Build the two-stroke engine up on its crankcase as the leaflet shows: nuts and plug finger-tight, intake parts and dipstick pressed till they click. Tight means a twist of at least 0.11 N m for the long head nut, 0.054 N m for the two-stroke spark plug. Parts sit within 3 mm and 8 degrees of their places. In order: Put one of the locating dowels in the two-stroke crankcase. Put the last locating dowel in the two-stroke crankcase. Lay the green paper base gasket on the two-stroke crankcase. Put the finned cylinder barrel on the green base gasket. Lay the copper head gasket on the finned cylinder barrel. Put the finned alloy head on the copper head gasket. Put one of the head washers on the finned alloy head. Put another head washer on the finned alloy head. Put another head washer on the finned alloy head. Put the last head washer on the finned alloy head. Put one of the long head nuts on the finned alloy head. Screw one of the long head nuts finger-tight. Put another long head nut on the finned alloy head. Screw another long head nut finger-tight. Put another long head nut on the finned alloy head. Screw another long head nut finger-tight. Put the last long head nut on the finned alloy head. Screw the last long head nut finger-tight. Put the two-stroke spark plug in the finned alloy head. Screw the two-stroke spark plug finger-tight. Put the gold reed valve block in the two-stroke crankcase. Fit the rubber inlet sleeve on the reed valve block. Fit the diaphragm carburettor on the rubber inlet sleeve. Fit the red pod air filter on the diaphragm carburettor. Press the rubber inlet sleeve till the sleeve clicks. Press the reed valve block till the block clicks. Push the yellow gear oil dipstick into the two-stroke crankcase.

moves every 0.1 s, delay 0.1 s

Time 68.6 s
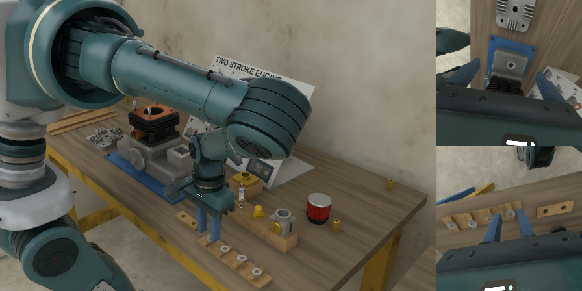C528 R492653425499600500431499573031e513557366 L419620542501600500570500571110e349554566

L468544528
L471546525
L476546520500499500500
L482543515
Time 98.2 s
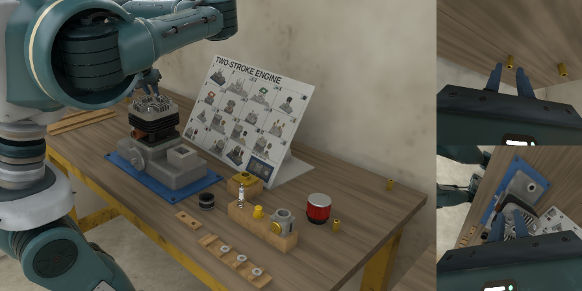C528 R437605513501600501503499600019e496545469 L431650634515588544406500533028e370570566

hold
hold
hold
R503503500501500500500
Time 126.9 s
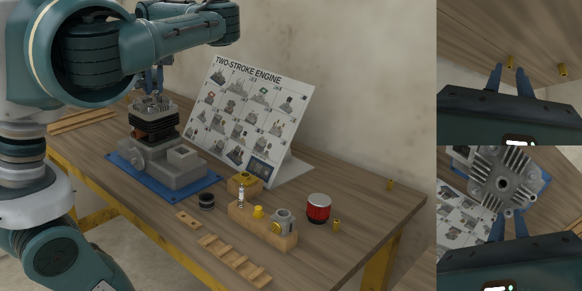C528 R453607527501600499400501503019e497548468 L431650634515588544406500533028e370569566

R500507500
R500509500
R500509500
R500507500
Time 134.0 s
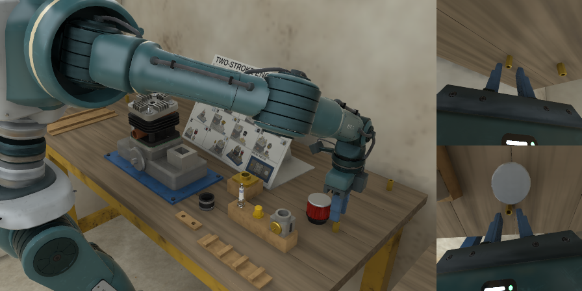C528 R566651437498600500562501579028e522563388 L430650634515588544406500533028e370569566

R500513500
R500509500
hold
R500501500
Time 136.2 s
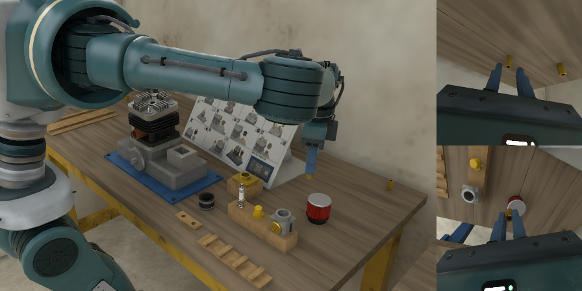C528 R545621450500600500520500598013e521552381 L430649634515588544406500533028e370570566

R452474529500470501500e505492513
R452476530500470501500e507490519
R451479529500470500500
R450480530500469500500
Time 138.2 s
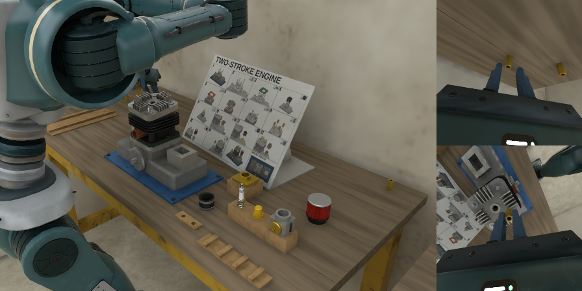C528 R442599511501600499411501455013e500543466 L430649634515588544406500533028e370570566

R496507503501497500500
hold
hold
hold
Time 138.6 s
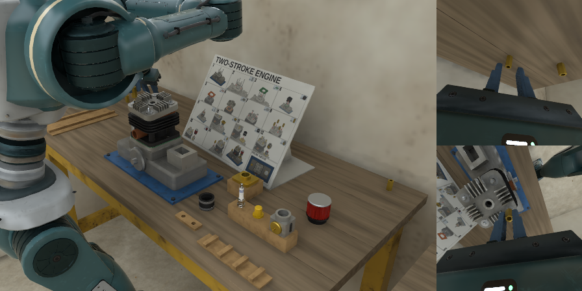C528 R441601512501600500412501452013e499544467 L430650634515588544406500533028e370570566

hold
R499503503499501500500
R497506506
R498507505
R499506502
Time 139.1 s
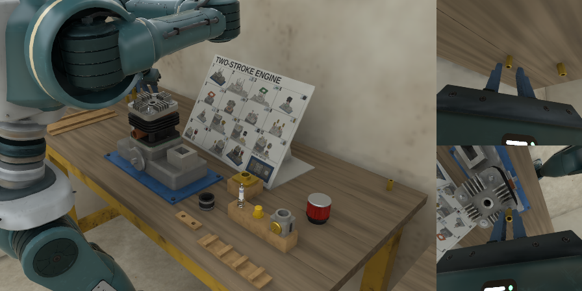C528 R440603513501600499412501453013e498545468 L430650634515588544406500533028e370570566

R500505500
R500505499
R500506500
R500506500
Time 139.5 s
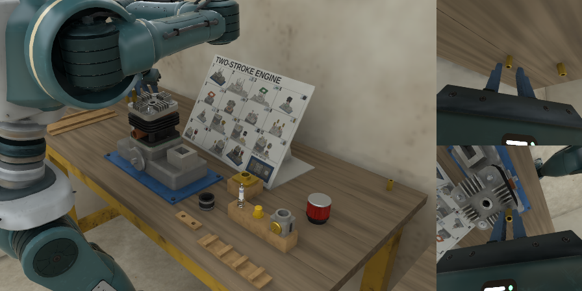C528 R440605513501600499412501453013e498547468 L430650634515588544406500533028e370570566

hold
hold
hold
R500500500500512500500
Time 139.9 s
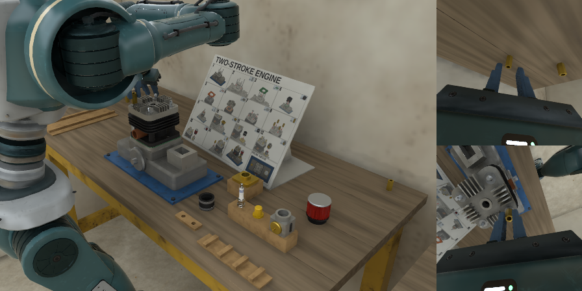C528 R440606513501600499411501455013e498547468 L430650634515588544406500533028e370570566

R500500500500526500500
R500500500500541500500e500497500
R500500500500552500500
R500500500500557500500
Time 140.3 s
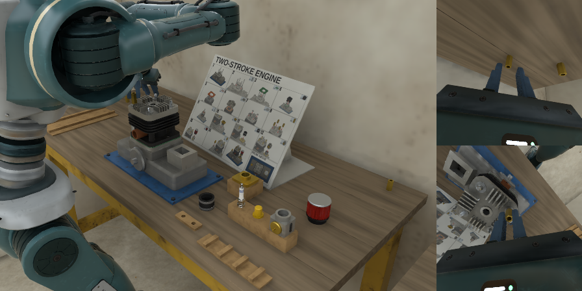C528 R440606513500600499400501508013e498547468 L430649634515588544406500533028e370569566

R500500500500558500500e501499499
R500500500500558500500
R500500500500558500500
R500500500500558500500e501497499
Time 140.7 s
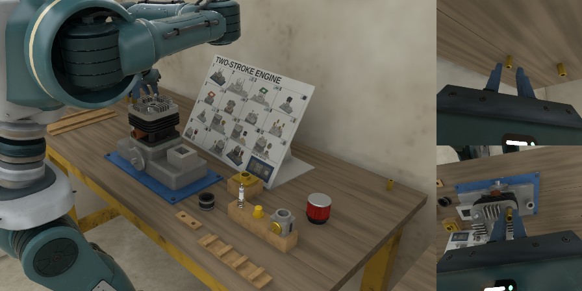C528 R440606513499600499441500581013e499547467 L430650634515588544406500533028e370569566

R500500500500558500500
R500500500500559500500
R500500500500558501500
R500500500500559500500e500498500
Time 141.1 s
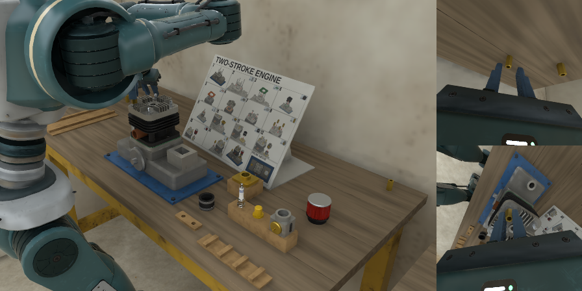C528 R440606513499600500523500597013e499546467 L430650634515588544406500533028e370570566

R500500500500558500500
R500500500500558501500
R500500500500559500500e500498500
R500500500500559500500
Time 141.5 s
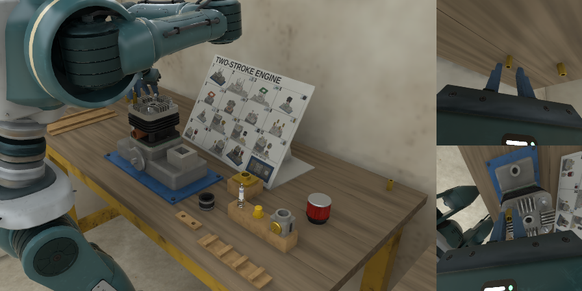C528 R440606513500600501594499535013e499546467 L430649634515588544406500533028e370569566

R500500500500558501500e500498500
R500500500500558500500
R500500500500558500500e500497500
R500500500500558501500
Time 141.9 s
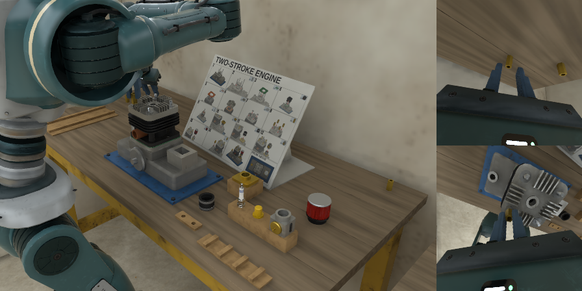C528 R440606513501600502592500462013e498545467 L430650634515588544406500533028e370569566

R500500500500558500500e498496501
R500500500500559500500
R500500500500558501500
R500500500500559500500
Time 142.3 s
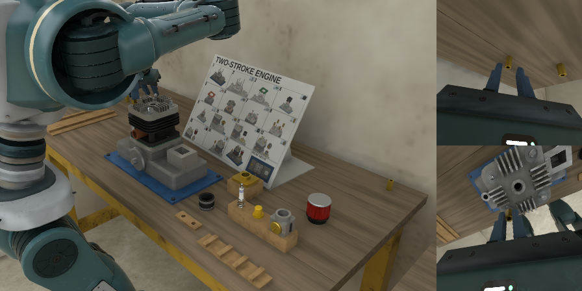C528 R440606513502600501530500405013e498544468 L430650634515588544406500533028e369570566

R500500500500556500500
R500500500500546500500e500497500
R500500500500533500500
R500500500500518500500
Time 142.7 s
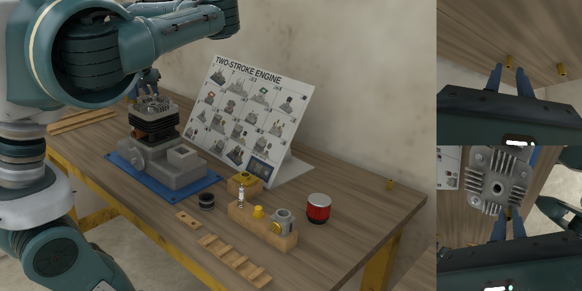C528 R440606513502600499464500407013e498543468 L430649634515588544406500533028e370569566

hold
R500500500500501500500
hold
R500500500500500500514 L500500500
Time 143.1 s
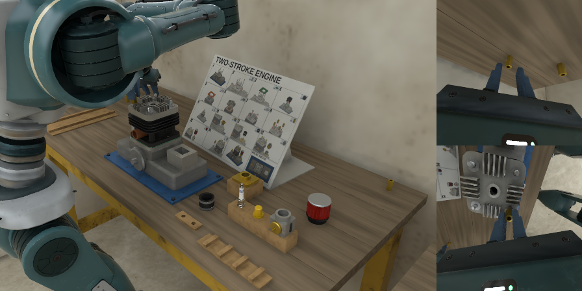C528 R440606513502600499459500409013e498543468 L430650634515588544406500533028e370569566

R500500500500500500508
hold
hold
R500501500500498500500
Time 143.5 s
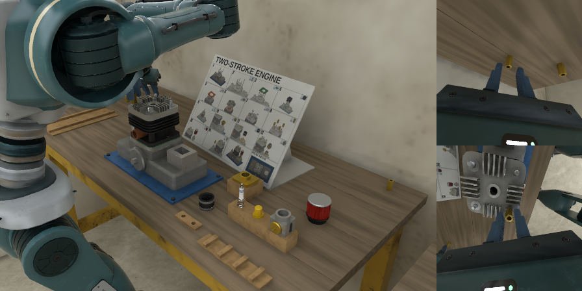C528 R440606513502600499458500409021e498543468 L430650634515588544406500533028e370569566

R500501500500488500500
R500501500500475501500
R500500500500460501500
R500500500501448500500e501498499
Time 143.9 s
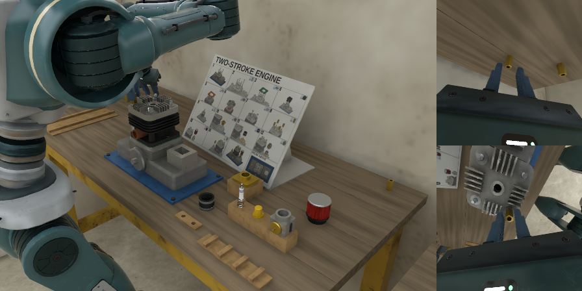C528 R440606513501600500493500400021e498544468 L430650634515588544406500533028e370569566

R500500500501442500500
R500500500500441500500
R500500500500441500500
R500499500500442500500
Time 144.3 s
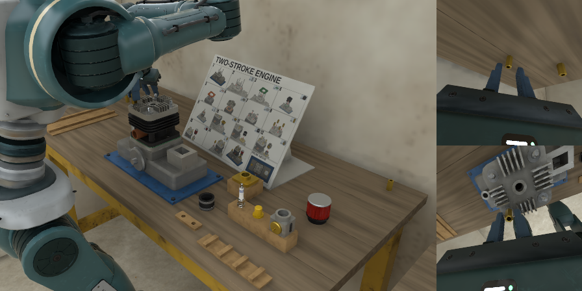C528 R440606513501600501571500429021e499545467 L430650634515588544406500533028e370569566

R500500500500441500500e500500500
R500500501500442500500
R500500501500442500500
R500500500500441500500
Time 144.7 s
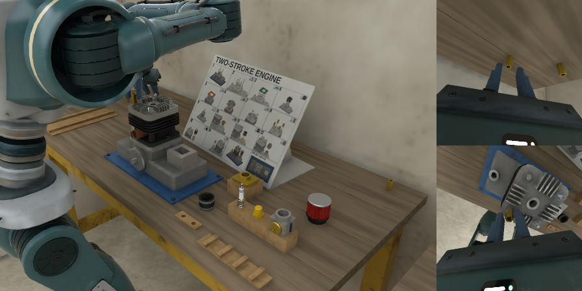C528 R440606513500600501600500509021e499546467 L430650634515588544406500533028e370569566

R500500499500441500500e500501500
R500500500501442500500
R500500500501442500500
R500500500500442500500e500499500
